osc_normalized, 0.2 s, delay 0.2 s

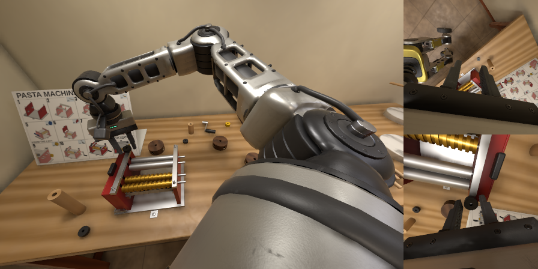R 480 -155 988, 0 0 -100, 36 93 0, 34. L 359 215 1267, 0 0 -100, 98 -17 0, 37. Base. Head -52 42. Camera 91 -66 1325, 45 -59 -67, -79 -61 0

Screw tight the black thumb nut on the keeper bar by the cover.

[-0.001, -0.001, 0.001, -0.002, 0.000, 0.674, 0.39, 0.000, 0.000, 0.000, 0.000, 0.000, 0.000, 0.33, 0.000, 0.000, 0.000, 0.000, 0.000]
